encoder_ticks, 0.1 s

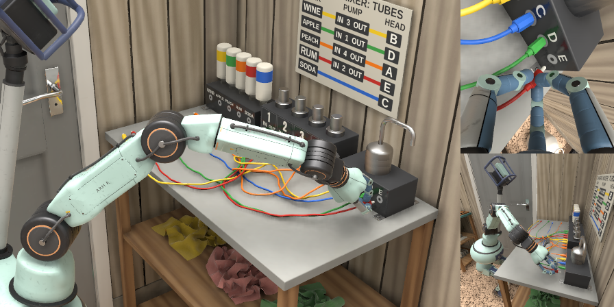R joints 41 32 60 50 49 -2, 667 -369 59, 71 2 -70, 36 -87 34, 7, tips 0 -15 145, 5 3 142, -13 7 146. Torso joints 25. Base. Camera -453 -1343 975, 51 71 -48, 82 -58 1
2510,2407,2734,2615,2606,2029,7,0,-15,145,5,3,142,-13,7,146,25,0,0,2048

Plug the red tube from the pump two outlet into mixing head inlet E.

2507,2413,2727,2617,2600,2028,0,0,-10,143,6,3,143,-7,2,142,25,0,0,2048
